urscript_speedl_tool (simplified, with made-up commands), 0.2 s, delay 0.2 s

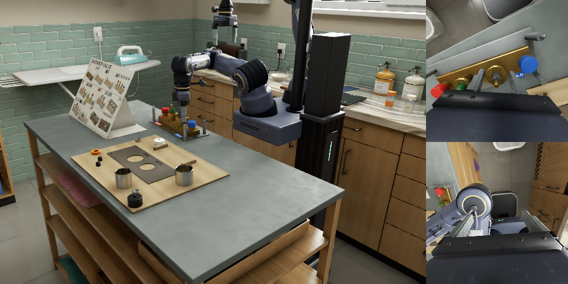R 59 217 1783, 0 100 0, 76 0 65, 110. L -125 497 1475, 0 100 0, 21 0 -98, 55. Base. Camera 563, 0 38 92, 100 -1 0

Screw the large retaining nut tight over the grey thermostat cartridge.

right: speedl(in_tool([0.000, 0.000, 0.000, 0.00, 0.00, 0.00]), a=5)
right: rq_move(0)
left: speedl(in_tool([0.000, 0.000, 0.000, 0.00, 0.00, 0.00]), a=5)
left: rq_move(172)
set_base([0.000, 0.000, 0.00])
